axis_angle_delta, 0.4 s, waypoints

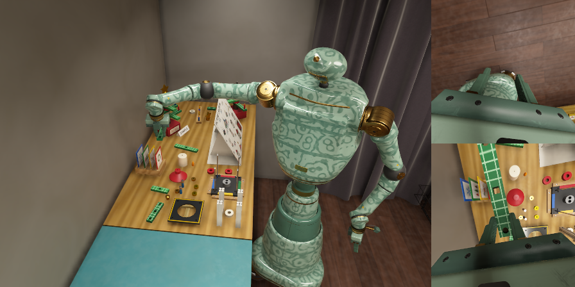R 328 -685 1098, -21 -12 -97, -50 87 0, 28. L 25 339 578, -5 19 -98, 100 2 -5, 54. Base. Camera 1321 254 1954, -70 -43 -56, -52 85 0

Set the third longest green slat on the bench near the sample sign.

right position: 0.0 0.0 0.0; gripper: 0.0
left position: 0.0 0.0 0.0
base: -8.1 -3.7 0.0
